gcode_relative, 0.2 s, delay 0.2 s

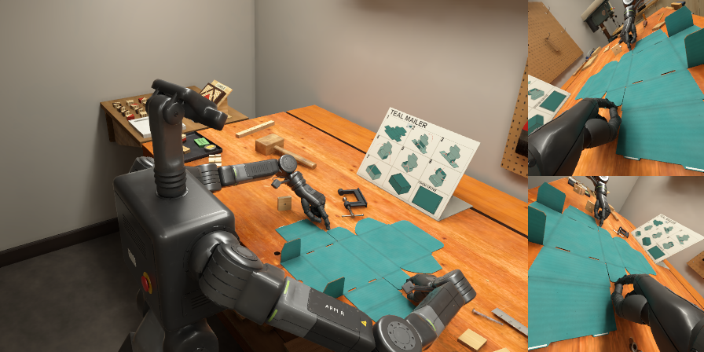R 575 -218 -1, 2 19 -98, 52 84 17, 0, tips 32 78 95, 27 105 123, 6 40 64, -9 38 59, -22 37 55. L 588 255 -1, 1 -18 -98, -46 87 -16, 0, tips 33 -78 94, 28 -105 123, 6 -40 64, -10 -38 58, -22 -38 54. Base. Camera -318 -867 934, 47 75 -46, 85 -53 0

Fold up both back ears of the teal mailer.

T1 G91 G1 X-0.7 Y5.7 Z17.9 A-4.5 B0.4 C-0.1 S0.0
T2 G91 G1 X-1.5 Y-5.7 Z19.1 A4.2 B-0.3 C0.0 S0.0
T2 M100 (index) 0.0 -1.9 -1.1
